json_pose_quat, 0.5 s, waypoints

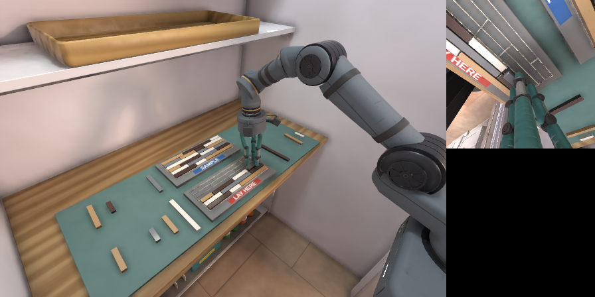R 619 -95 53, -16 -3 -99, 99 -3 -16, 24. Camera 256 472 612, 54 -58 -61, -71 -70 4
{"arm": {"position": [0.619, -0.095, 0.053], "rotation": [0.045, -0.715, -0.694, 0.066], "gripper": 0.024}}

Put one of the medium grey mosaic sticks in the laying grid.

{"arm": {"position": [0.619, -0.091, 0.045], "rotation": [0.052, -0.715, -0.695, 0.061], "gripper": 0.019}}
